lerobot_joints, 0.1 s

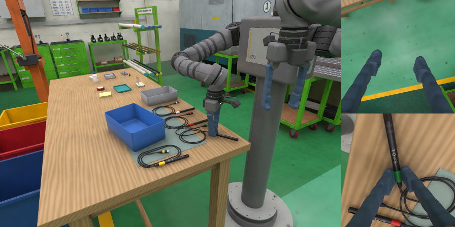R joints 72 9 -87 98 -144 113 -68, 434 65 12, 0 0 -100, 87 48 0, 12. L joints 108 67 -90 114 -122 128 -116, 440 344 247, 0 0 -100, -88 47 0, 60. Camera 956 670 487, -42 -80 -43, -87 49 -5
{"right_j1.pos": 72.5, "right_j2.pos": 8.9, "right_j3.pos": -86.8, "right_j4.pos": 97.5, "right_j5.pos": -144.4, "right_j6.pos": 113.1, "right_j7.pos": -68.4, "right_grip.pos": 10, "left_j1.pos": 108.5, "left_j2.pos": 67.1, "left_j3.pos": -90.2, "left_j4.pos": 113.9, "left_j5.pos": -122.0, "left_j6.pos": 128.0, "left_j7.pos": -115.6, "left_grip.pos": 49}

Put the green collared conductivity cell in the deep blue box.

{"right_j1.pos": 72.4, "right_j2.pos": 9.0, "right_j3.pos": -86.9, "right_j4.pos": 97.6, "right_j5.pos": -144.5, "right_j6.pos": 113.0, "right_j7.pos": -68.3, "right_grip.pos": 0, "left_j1.pos": 108.5, "left_j2.pos": 67.1, "left_j3.pos": -90.2, "left_j4.pos": 113.9, "left_j5.pos": -122.0, "left_j6.pos": 128.0, "left_j7.pos": -115.6, "left_grip.pos": 49}
